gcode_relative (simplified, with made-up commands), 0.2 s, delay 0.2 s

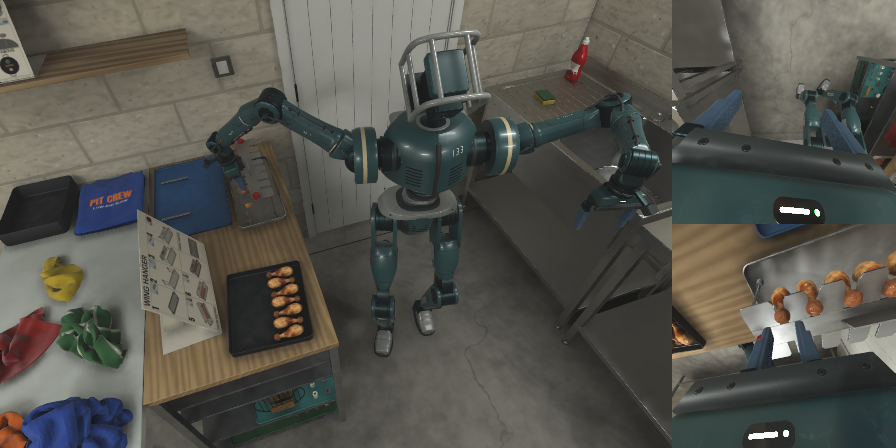R -110 -672 1007, -4 20 -98, -97 -23 -1, 31. L 350 411 1172, 0 0 -100, 0 -100 0, 110. Base. Camera 1052 -296 1998, -68 -2 -73, 4 100 -6

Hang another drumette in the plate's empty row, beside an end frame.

M100 (base) 54.7 7.5 -4.8
